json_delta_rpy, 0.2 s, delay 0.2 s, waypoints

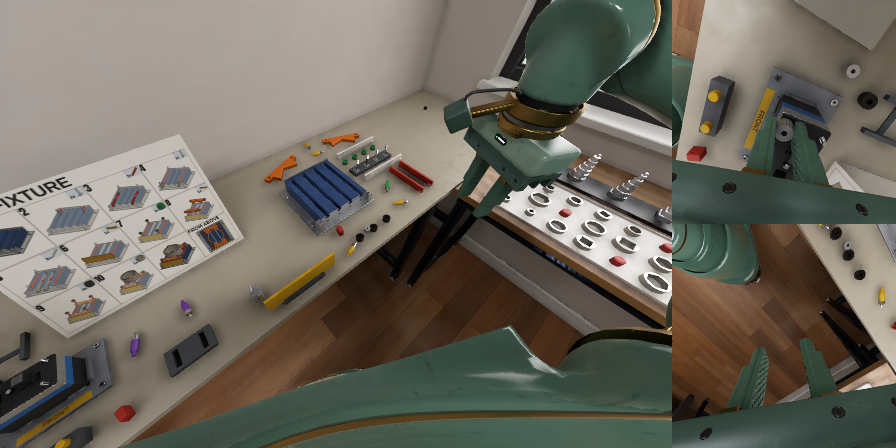R 308 -290 297, 0 -1 -100, 100 -3 0, 34. L 226 539 99, -1 -1 -100, 82 57 -1, 17. Base. Camera 126 -18 552, 59 -15 -80, -25 -97 0

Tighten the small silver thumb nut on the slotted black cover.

{"right": {"position": {"x": 0.6, "y": -0.3, "z": -0.2}}, "left": {"position": {"x": 0.0, "y": 0.8, "z": 0.4}, "rotation": {"roll": 0.2, "pitch": -0.1, "yaw": 30.0}, "grip": 0.21}}
